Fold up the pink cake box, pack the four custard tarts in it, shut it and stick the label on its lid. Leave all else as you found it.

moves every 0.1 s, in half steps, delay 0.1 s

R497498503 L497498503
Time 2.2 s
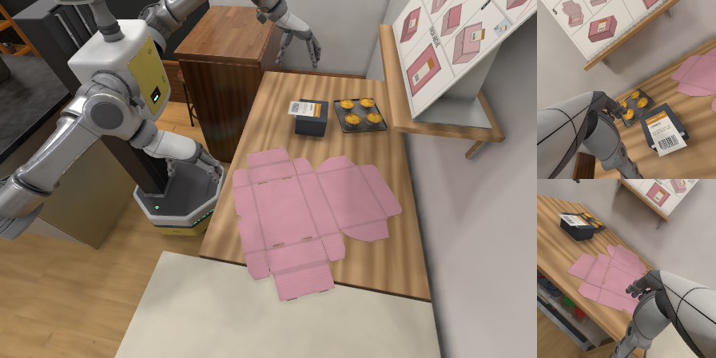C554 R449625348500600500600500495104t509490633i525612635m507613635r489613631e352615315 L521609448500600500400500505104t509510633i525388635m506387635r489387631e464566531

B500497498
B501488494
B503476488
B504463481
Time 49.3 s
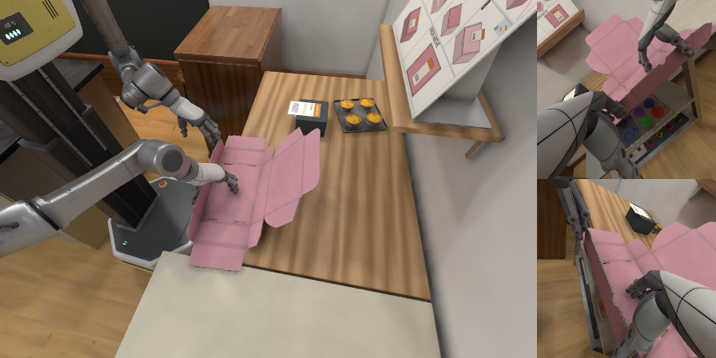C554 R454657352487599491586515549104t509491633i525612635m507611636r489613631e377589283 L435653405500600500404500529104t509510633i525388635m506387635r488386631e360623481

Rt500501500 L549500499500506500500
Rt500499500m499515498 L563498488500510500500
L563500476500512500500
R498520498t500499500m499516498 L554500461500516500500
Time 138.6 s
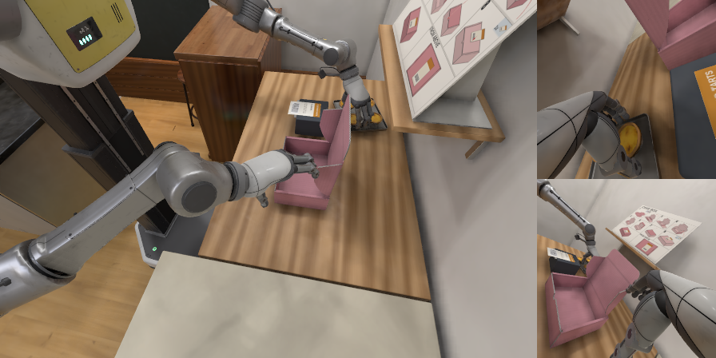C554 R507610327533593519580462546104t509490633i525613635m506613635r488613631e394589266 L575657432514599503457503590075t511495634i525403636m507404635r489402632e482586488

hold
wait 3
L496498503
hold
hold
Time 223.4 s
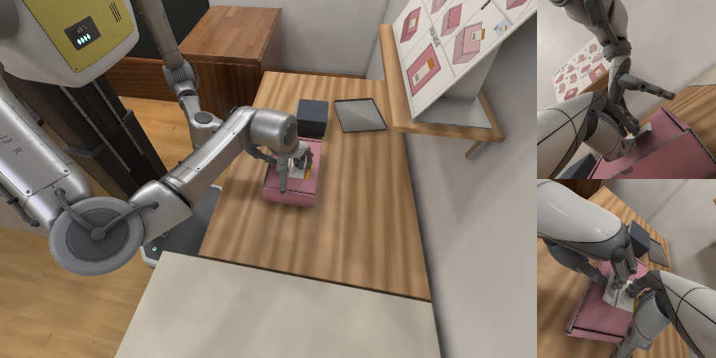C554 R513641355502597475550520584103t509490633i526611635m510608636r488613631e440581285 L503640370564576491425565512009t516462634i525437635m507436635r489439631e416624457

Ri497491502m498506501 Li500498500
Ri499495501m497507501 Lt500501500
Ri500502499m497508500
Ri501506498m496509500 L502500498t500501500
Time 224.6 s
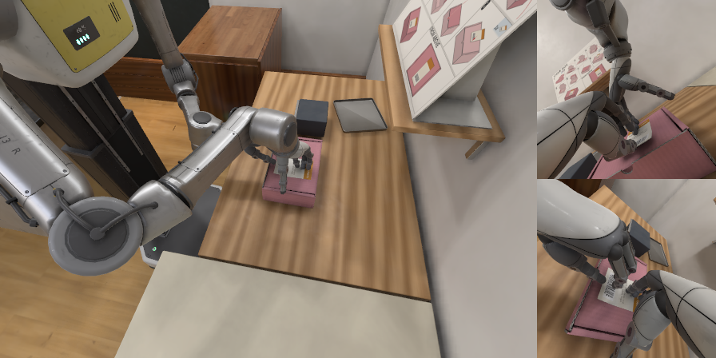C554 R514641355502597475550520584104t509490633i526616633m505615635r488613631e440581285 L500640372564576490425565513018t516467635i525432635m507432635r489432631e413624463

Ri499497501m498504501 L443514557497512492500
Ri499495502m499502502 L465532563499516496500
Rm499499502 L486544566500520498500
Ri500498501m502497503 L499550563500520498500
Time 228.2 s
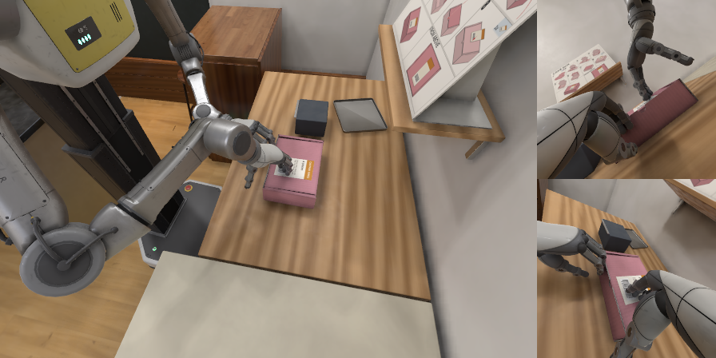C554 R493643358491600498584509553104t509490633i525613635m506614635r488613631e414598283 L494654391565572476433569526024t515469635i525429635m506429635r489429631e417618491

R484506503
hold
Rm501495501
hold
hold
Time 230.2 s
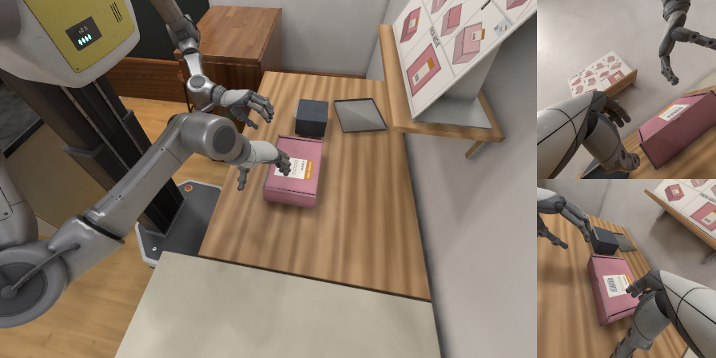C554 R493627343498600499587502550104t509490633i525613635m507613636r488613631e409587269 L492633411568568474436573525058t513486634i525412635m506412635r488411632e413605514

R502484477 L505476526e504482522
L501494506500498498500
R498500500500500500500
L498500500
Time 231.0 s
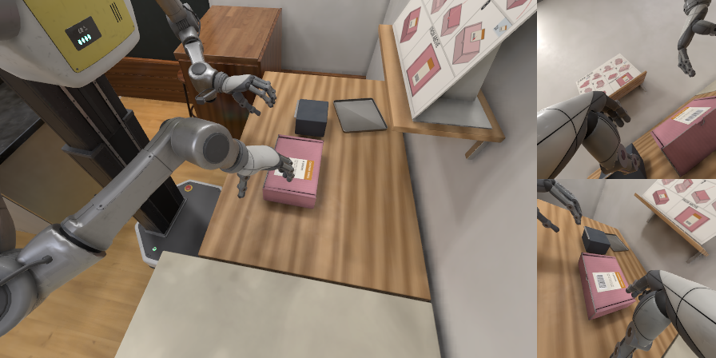C554 R494624338500600500587500549104t509490633i525613635m507613636r488613631e407586268 L493629416570567474437574524059t512487634i525412635m506412635r488411631e413603517

hold
hold
hold
hold
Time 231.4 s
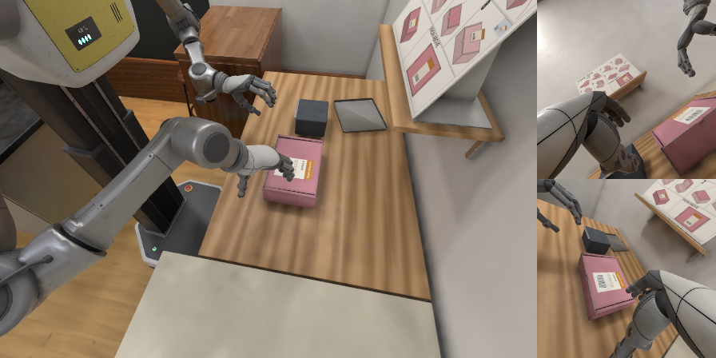C554 R494624339500600500587500549104t509490633i525613635m507613636r488613631e408586268 L493629416569567474437574524059t512487634i525412635m506412635r488411631e413603517

hold
hold
hold
hold
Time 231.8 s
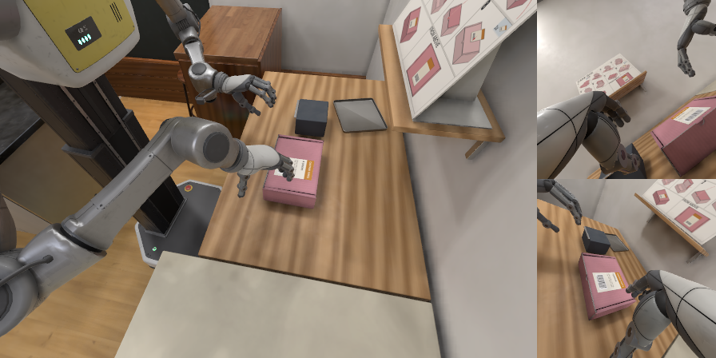C554 R494624339500600500587500549104t509490633i525613635m507613636r488613631e408586268 L493629416569567474437574524059t512487634i525412635m506412635r488411631e413603517

done
